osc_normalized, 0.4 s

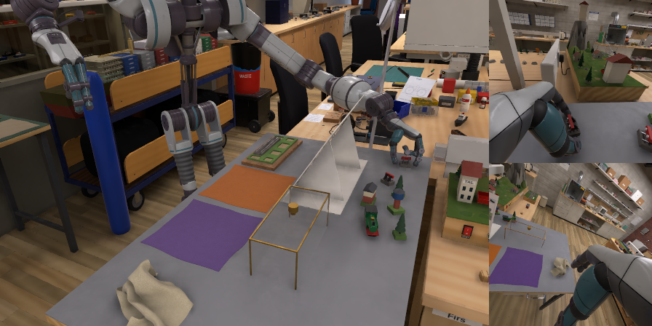R 545 -630 1254, 0 0 -100, 100 0 0, 119, tips 21 -14 152, 30 130 154, 6 130 155. L 861 413 871, 34 -47 -82, -81 -58 0, 32, tips 21 -22 153, 22 -94 155, 8 -54 93. Base. Camera 1547 -832 1506, -73 52 -44, 59 80 -3

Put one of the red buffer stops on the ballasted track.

[0.000, 0.000, 0.000, 0.000, 0.000, 0.000, -1.00, 0.000, 0.000, 0.000, 0.000, 0.000, 0.000, 0.000, 0.000, 0.000, -0.001, 0.001, -0.005, 0.000, 0.000, 0.000, 0.47, 0.000, 0.000, 0.000, 0.000, 0.000, 0.000, 0.000, 0.000, 0.000, 0.000, 0.000, 0.000]
